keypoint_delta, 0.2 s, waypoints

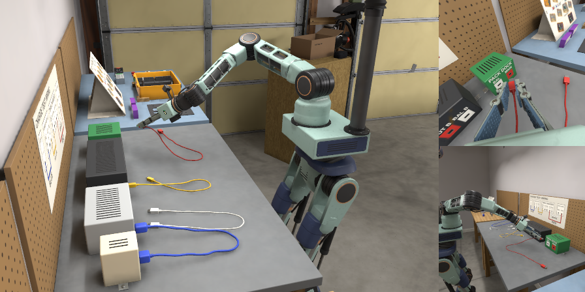R -307 607 1606, -77 53 34, 41 0 91, 17. Base. Camera 1590, 0 40 91, 100 0 0

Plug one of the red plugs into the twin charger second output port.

R529510428496500438468500410 B500500500
